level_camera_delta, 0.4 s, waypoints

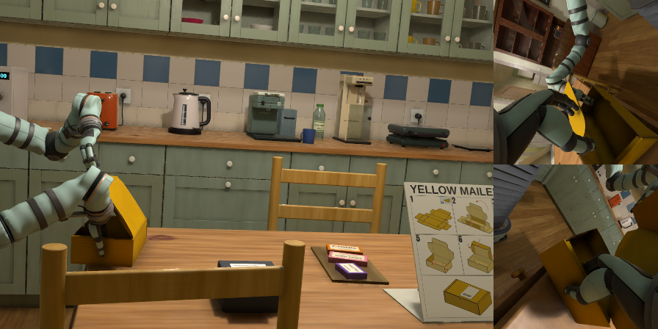R -310 425 1356, 19 98 4, -19 -1 98, 3, tips 15 33 104, 18 49 105, 4 48 104. L -383 266 1552, 38 92 -8, -5 11 99, 53, tips 13 -6 105, 18 -72 105, 3 -72 105. Base. Camera 460, 1 14 99, 100 -8 0

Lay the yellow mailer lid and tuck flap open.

R500502500499500501497t502527485i499480490m500492496 L516480504494496499504t500501500i501497500m500498500
